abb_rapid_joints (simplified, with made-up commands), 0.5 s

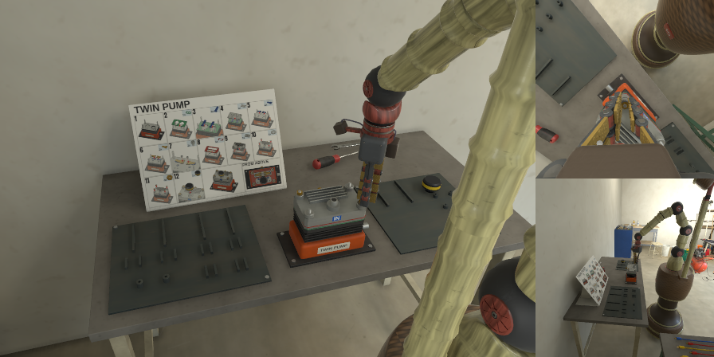R joints -9 -7 32 110 -1 45 132, 454 69 971, 0 -1 -100, -85 53 -1, 12. Torso joints 175. Base. Camera -275 417 1582, 80 -12 -59, -15 -99 0
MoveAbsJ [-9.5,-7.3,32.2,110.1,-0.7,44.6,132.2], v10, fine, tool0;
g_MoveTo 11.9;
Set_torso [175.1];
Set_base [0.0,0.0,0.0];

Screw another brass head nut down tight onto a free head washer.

MoveAbsJ [-9.6,-7.1,32.2,109.9,-0.4,45.0,148.9], v10, fine, tool0;
g_MoveTo 27.2;
